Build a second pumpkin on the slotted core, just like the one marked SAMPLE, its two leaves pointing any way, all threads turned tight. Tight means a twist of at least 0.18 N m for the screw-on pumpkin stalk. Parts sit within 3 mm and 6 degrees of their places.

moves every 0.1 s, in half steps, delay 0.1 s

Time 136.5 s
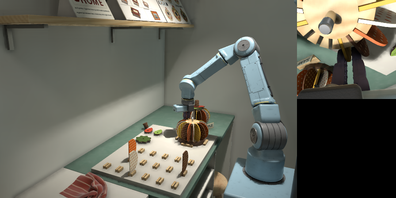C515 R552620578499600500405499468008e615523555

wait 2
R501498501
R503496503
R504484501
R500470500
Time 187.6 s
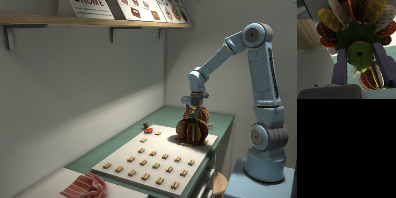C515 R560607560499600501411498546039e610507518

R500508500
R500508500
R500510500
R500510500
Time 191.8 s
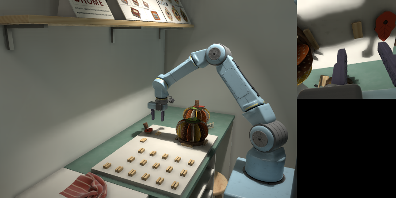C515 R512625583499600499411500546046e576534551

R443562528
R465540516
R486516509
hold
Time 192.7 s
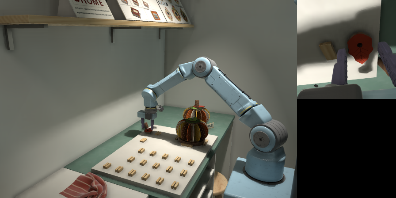C515 R503635587500600500411500545046e567545555

R499516496
R499520499
R497516500
R496510501500500500484
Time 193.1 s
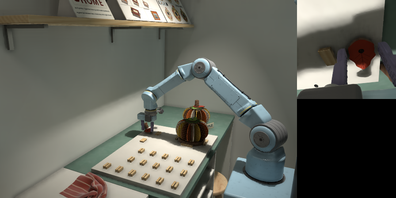C515 R503638586500600500411500546046e566546556

R497504500
hold
hold
hold
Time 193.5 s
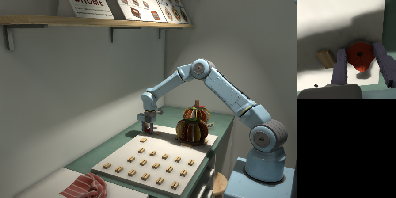C515 R502639587500600500411500546039e566547556

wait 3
R500498500
R500486500
R503466500500502500500
R517436494501516501500
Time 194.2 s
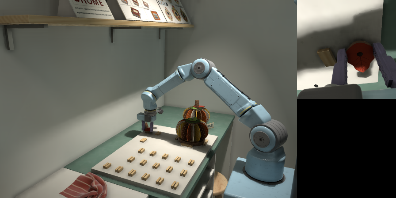C515 R502635586500600500412500547039e567545555

R535408487500532503500
R562390476499554501500
R584390467499574499500
R604410458499588499500
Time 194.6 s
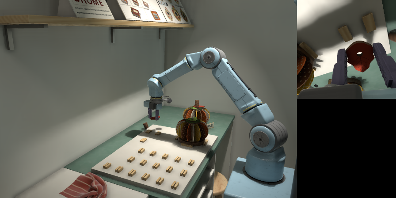C515 R515614582499600500436499577039e579527544

R617436454499594499500
R624464452499600499500
R619488451499596499500
R605500457499590499500
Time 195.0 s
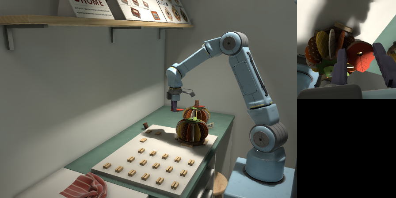C515 R541605572499600500503500600039e595512527

R586502466499576499500
R559508476499554499500
R537514485500532500500
R517512494500514500500
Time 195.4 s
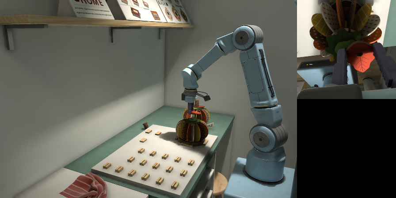C515 R554606566499600500543501590039e602508519

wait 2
R500500500
hold
R499502496501500499500
R497502492503500497500
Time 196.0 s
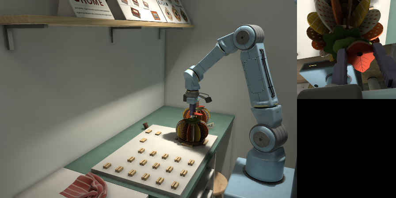C515 R555607566499600500545501589039e602508519

R496500490
R497500492
R497502492
R496502490
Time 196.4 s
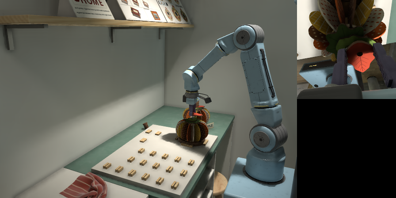C515 R554607564500600501545499589039e602508518

R496500490
R498500490
R498502490
R497502492
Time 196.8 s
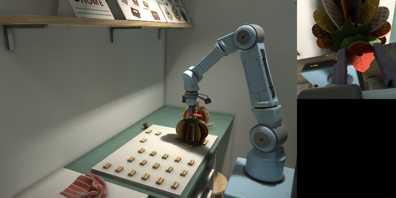C515 R554607562500600501545499589039e602508517

R497500492
R497500492
R497502494
R499504499
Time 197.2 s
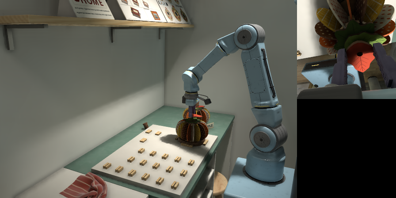C515 R553607560500600501545499589039e602508517

R500508500
R500508500
R500508500
R500508500
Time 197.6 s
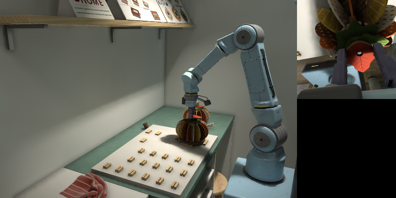C515 R553609560500600501545499589039e601508517

R500510500
R500508500
R500508500
R500508500500500500510
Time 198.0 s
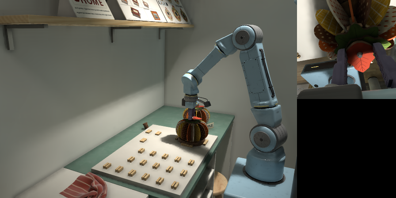C515 R553611560500600501545499589039e601508518

R500506500500500500507
hold
R500500500
hold
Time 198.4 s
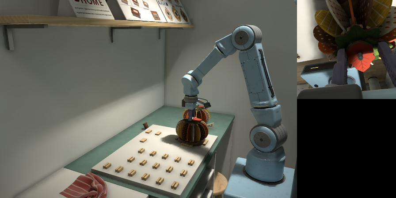C515 R553612560500600501545499589046e600509518

hold
hold
R499498499
R499496496
R497488497
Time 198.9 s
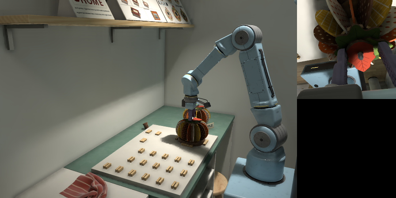C515 R553611560500600501545499589046e600508518

R494482503
R483486514501500504500
R468494530504500510500
R446498551507500515500
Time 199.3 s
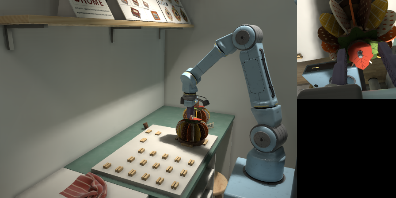C515 R549608563497600502545499589046e600509519

R425500566510500518500
R408502581510500521500
R400504590510500524494
R397520592512502525500
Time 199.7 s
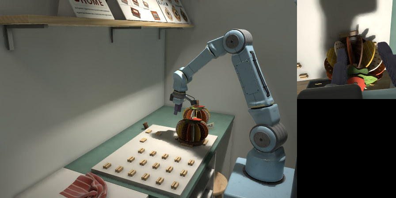C515 R530609579482598509545500589044e591515529

R396540591512502525500
R396566591512500525500
R401584588513500524500
R411590578512500522500
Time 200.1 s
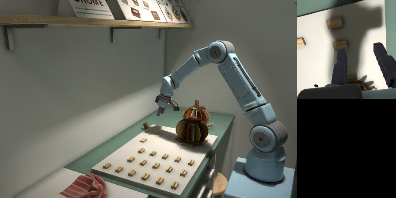C515 R508621598465592517545501589040e578529546

R426584565510500521500
R450562546507500515500
R469536526506500511500
R486514512
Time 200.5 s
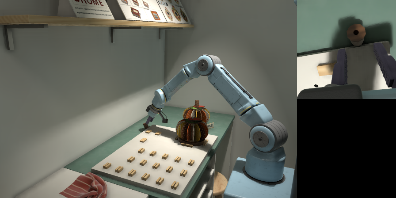C515 R496635609455587521545502589040e571543557

hold
R500502500
hold
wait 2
R496506501
